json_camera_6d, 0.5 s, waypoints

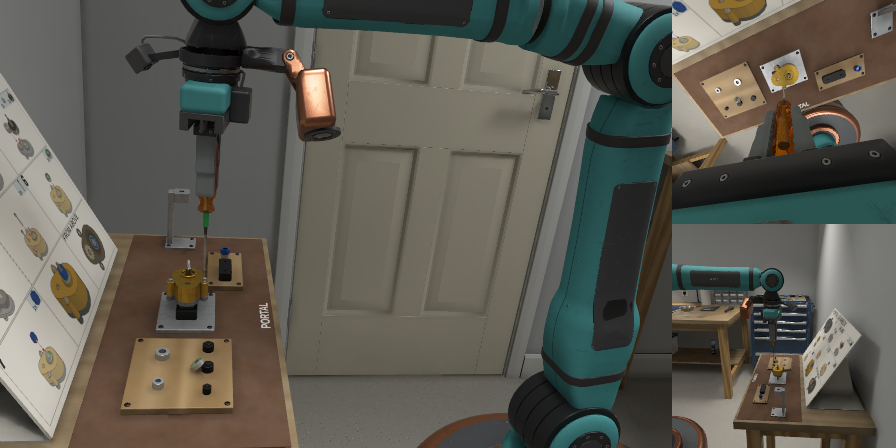R -151 -49 768, -11 93 36, -2 -37 93, 19. Camera 433, 11 -92 -36
{"arm": {"position": [-0.151, -0.049, 0.768], "rotation": [-0.994, -0.094, -0.054, -0.016, -0.365, 0.931], "gripper": 0.019}}

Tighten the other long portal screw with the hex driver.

{"arm": {"position": [-0.150, -0.046, 0.769], "rotation": [-0.993, -0.090, -0.071, -0.033, -0.372, 0.928], "gripper": 0.000}}
